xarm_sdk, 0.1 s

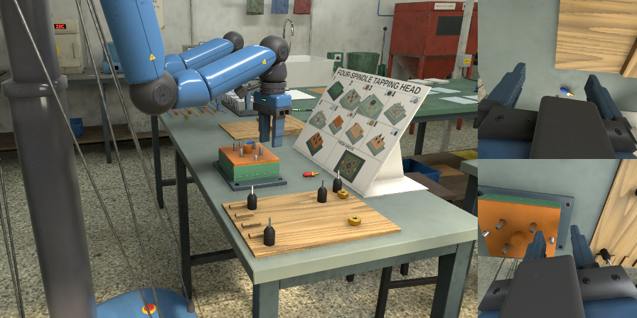R 435 -76 119, 0 1 -100, 37 -93 -1, 40. L 432 361 115, 0 0 -100, 100 -2 0, 94. Base. Camera 126 -1031 415, 22 92 -33, 97 -23 0
right.set_servo_cartesian([434.8, -76.3, 118.6, -179.5, -0.1, 21.9])
right.set_gripper_position(365)
left.set_servo_cartesian([431.6, 360.9, 115.2, -179.8, 0.0, 88.9])
left.set_gripper_position(846)
base.move(0.0, 0.0, 0.0)

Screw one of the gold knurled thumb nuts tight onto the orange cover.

right.set_servo_cartesian([458.1, -112.2, 108.7, -180.0, -0.2, 31.1])
left.set_servo_cartesian([431.6, 361.0, 115.2, -179.8, -0.1, 88.9])
base.move(0.1, -0.2, 0.0)
